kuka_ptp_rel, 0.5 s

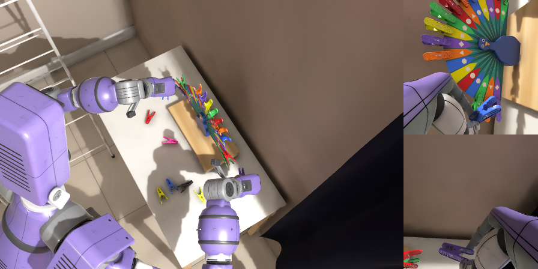R joints 67 62 -45 114 33 -78 89, 547 -302 165, 18 20 -96, 76 -65 0, 7, tips 16 30 124, 16 60 126, 6 45 63, -10 43 56. L joints 72 30 -45 108 17 -76 -11, 612 127 199, 48 44 -76, -68 74 0, 0, tips 16 -37 122, 16 -58 124, 6 -45 62, -11 -44 55. Torso joints 401. Base. Camera 163 -423 1462, 29 24 -93, 68 -73 3

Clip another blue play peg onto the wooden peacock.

R: PTP_REL {A1 7.51, A2 -6.32, A3 -2.34, A4 -5.29, A5 8.12, A6 3.56, A7 -22.61}
R: GRIP(0.0)
R: SET_thumb({thumb_x -0.8, thumb_y -1.0, thumb_z 0.5})
R: SET_index({index_x -1.0, index_y 0.2, index_z 0.4})
L: PTP_REL {A1 10.79, A2 -16.63, A3 -3.27, A4 -26.64, A5 -21.53, A6 -10.31, A7 13.23}
L: SET_thumb({thumb_x 0.2, thumb_y -0.8, thumb_z -0.9})
L: SET_index({index_x 0.1, index_y 1.4, index_z -0.5})
